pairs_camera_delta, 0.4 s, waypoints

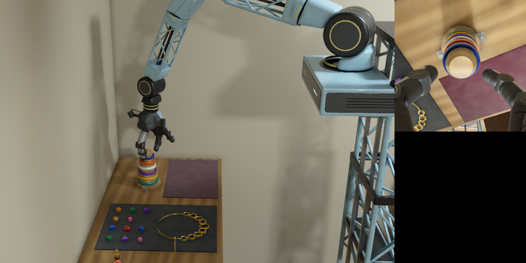R -189 76 2145, -6 91 41, 48 -34 81, 68, tips 0 -47 176, 30 122 160, 0 45 178, -30 122 160. Camera 1059, 0 -92 -39

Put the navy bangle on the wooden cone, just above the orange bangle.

position x=+52 y=-26 z=-40 rotation rx=+7.1 ry=-5.5 rz=+11.8 grip=+1 thumb thumb_x=+0 thumb_y=+0 thumb_z=+0 index index_x=+0 index_y=+3 index_z=-3 middle middle_x=+0 middle_y=+0 middle_z=+0 ring ring_x=+0 ring_y=+4 ring_z=-4
